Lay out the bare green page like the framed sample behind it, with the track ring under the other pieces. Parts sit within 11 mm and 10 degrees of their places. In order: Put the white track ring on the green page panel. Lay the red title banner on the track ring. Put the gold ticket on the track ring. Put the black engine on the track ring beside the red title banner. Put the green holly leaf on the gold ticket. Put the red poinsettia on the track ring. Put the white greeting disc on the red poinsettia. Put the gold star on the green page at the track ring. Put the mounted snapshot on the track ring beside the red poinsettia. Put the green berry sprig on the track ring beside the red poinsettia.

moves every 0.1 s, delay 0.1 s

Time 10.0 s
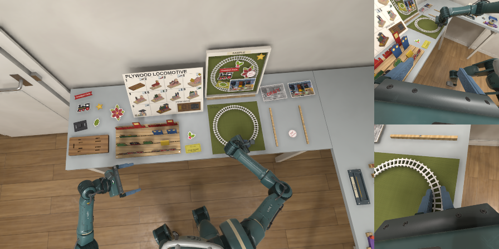C573 R584847325556578528546500411022e605791257 L440787272578555529533501406110e389797193

R500500500500500500500
hold
hold
R499492500500499500500
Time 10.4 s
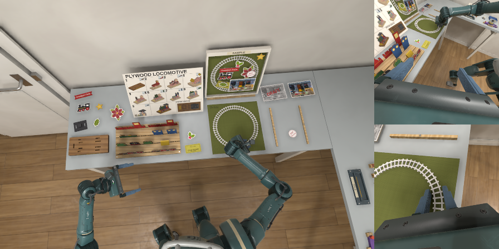C573 R584847325555578528546500411029e605791257 L440787272578555529533501406110e389797193

R497484499500496500500
R493479498501491500500
R487479496501485500500
R482482495501482500500
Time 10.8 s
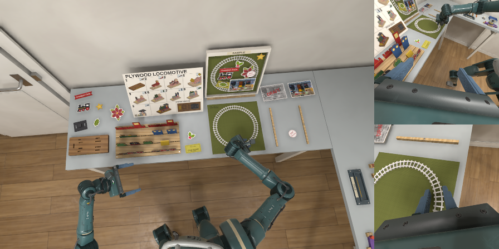C573 R582841325553578532552500414029e607788256 L440787272578555529533501406110e389797193

R479486494501481500500
R478491493501481500500
R477495493501480500500
R477497493501480500500
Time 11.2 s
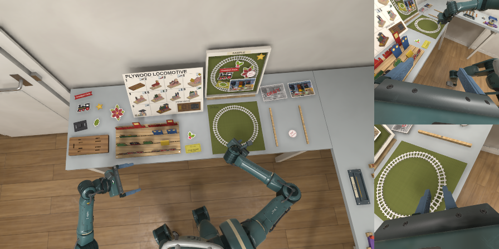C573 R574835323543577547572502431029e611782254 L440787272578555529533501406110e389797193

R478498493501481500500
R479499494501481500500
R479500494501481500500
R479500494501481500500
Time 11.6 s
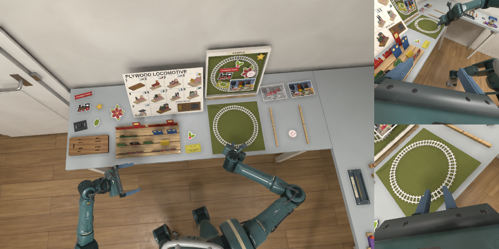C573 R565834320528577558589502454029e614779252 L440787272578555529533501406110e389797193

R479499493502480500500
R479499493502480500500
R480498494501481500500
R480497494501481500500
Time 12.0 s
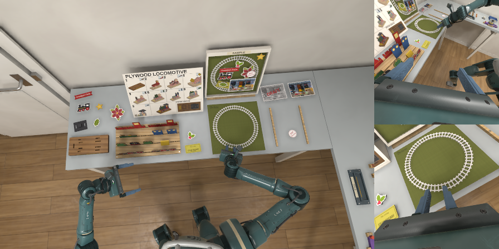C573 R556834317510575565598503481029e616774250 L440787272578555529533501406110e389797193

R480497493501480500500
R480497493501481500500
R480496493501481500500
R480495493501480500500
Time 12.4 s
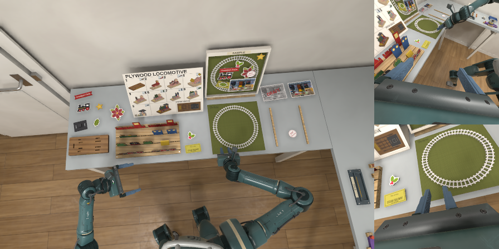C573 R547833314492574567600503509029e618770249 L440787272578555529533501406110e389797193

R480494493501481500500
R480494493501481500500
R479493493501480500500
R479492493501480500500
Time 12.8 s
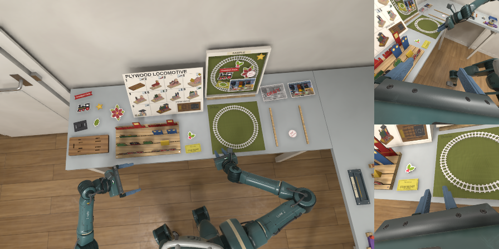C573 R539830311474573563593502536029e619766248 L440787272578555529533501406110e389797193

R479492493502481501500
R479492492502481501500
R479492491501481500500
R477491491501481500500
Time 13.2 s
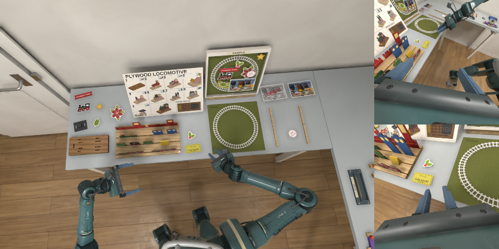C573 R530827307456571555579502561029e619764248 L440787272578555529533501406110e389797193

R476491491501480500500
R477492491501482500500
R480493492501484500500
R484494493501488500500
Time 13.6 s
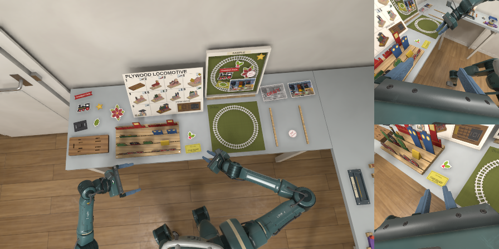C573 R521823304443571542560501580029e618767249 L440787272578555529533501406110e389797193

R489496496501492500500
R494498498500496500500
hold
hold
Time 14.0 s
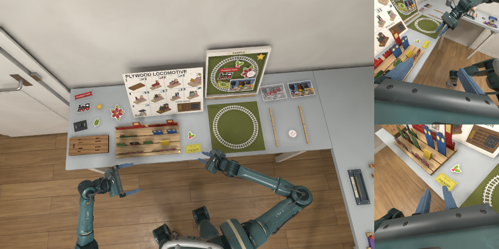C573 R516822302438570535549500587029e617770251 L440787272578555529533501406110e389797193

hold
B501501499
B503503496
B506507492
B510511488
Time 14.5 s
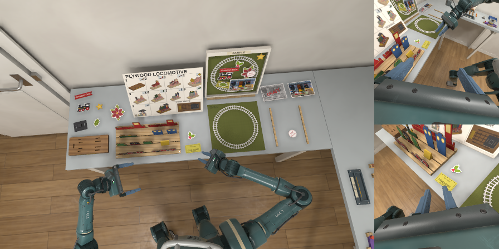C573 R516822302438570535550500587029e616770251 L439787272578555528533502406110e388797194

B513515485
B516519481
B520522476
B523525472
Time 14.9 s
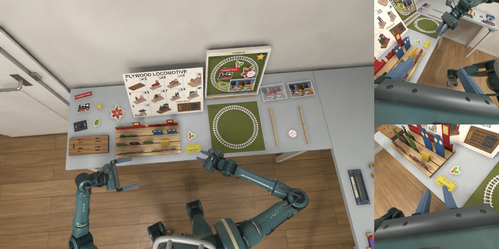C573 R513822304440570538554500584029e612770248 L436787278580555524528502404110e382797201

B525528470
B527530468
B530532465
B532534462
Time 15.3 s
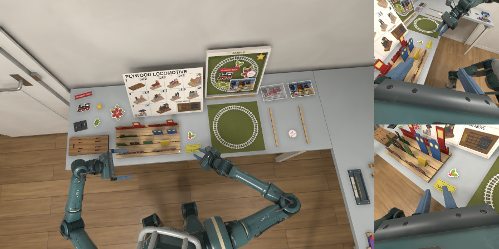C573 R510821307444570544561500579029e604770243 L430787289582555517519502402110e370797216

B533536460
B534538459
B536539458
B536538458
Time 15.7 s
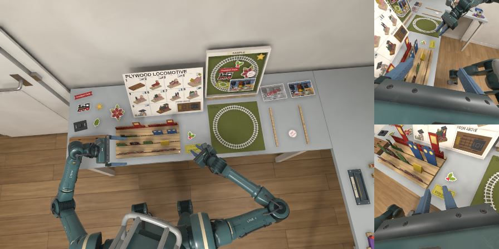C573 R505821313449570550570500571029e592770238 L424787303583555507508501400110e356797238

B536538458
B536539458
B535538459
B534537460
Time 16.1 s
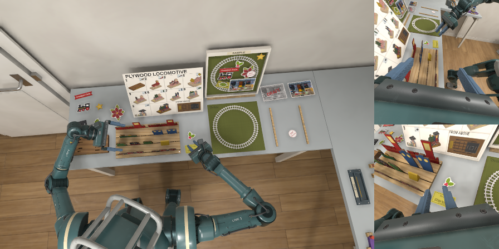C573 R501822319456570556579500562029e578770234 L420787320583555497495501400110e344797263

B533536461
B531534463
B529532465
B527529467
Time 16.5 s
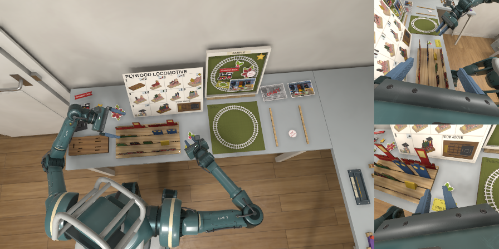C573 R499822325462570560585500553029e565770232 L418787335582555488484501401110e336797288

B525527470
B522525473
B519521478
B516518481
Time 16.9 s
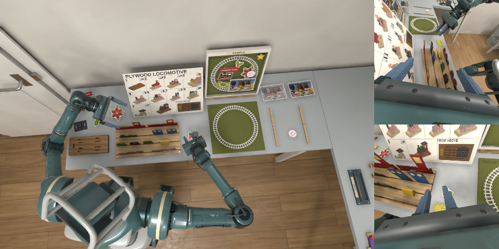C573 R497822330468570563589500545029e555770231 L417787346581555481476501403110e332797307

B513514485
B509511488
B506507492
hold
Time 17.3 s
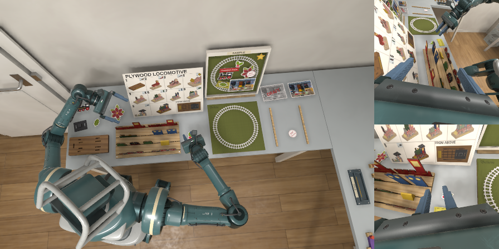C573 R497822332470570565591500542029e549770231 L417787352580555477472501404110e330797318

hold
hold
L493504503500499500496
L484509508500497501484
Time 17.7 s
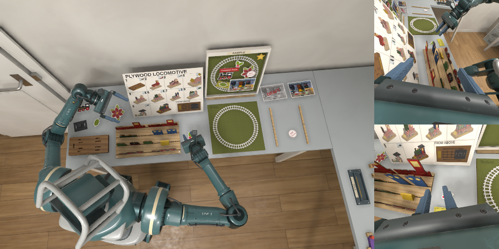C573 R497822332470570565591500541029e549770231 L418787352580555477472502404110e330797319

L471516514500494502500
L462522518500492502480
L456525521499490502500
L454526521499489503478
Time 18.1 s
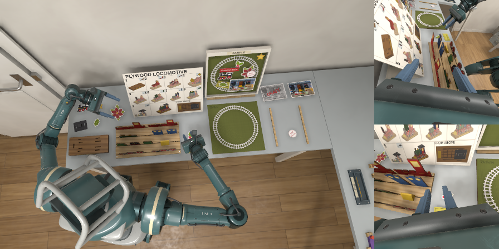C573 R497822332470570565591500541029e549770231 L405794358581557484481501402081e323798314

L453526522499488503500
L453527522500488503476
L454527522500487504500
L454526522499487504484
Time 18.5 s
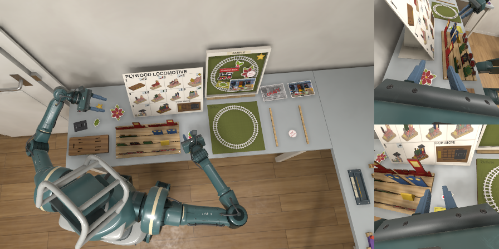C573 R497822332470570565591500541029e548770231 L385805367580560498498499400050e312798306

L453526522499487504500
L453527522500487503500e489500487
L454527522500487504500e492501489
L454527522499486504500
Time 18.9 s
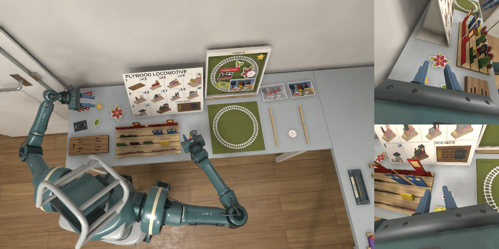C573 R497822332470570565591500541029e548770231 L366816377576564512517499401039e306797300

L454526522499487504500
L454526522500487503500
L455525521500488503500
L457525520500489503500
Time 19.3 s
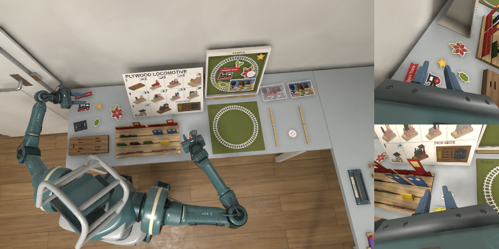C573 R497822332470570565591500541029e548770231 L346827386569567525535499406039e304797298

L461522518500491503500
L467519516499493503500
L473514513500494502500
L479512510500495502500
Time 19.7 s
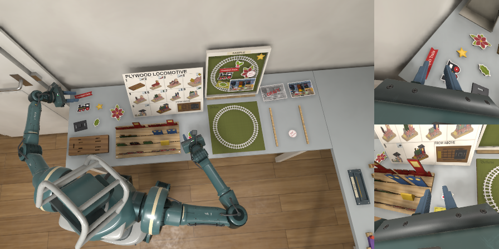C573 R497822332471570565591500541029e548770231 L331836393564570532546499411039e306796300

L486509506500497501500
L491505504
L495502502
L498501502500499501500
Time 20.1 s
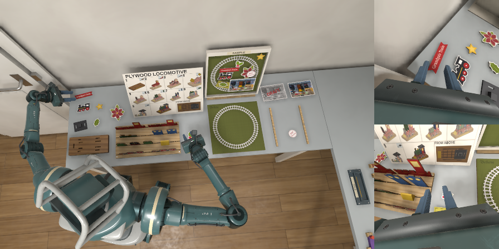C573 R497822332471570565591500541029e548770231 L325839396562570535549500413039e308795303

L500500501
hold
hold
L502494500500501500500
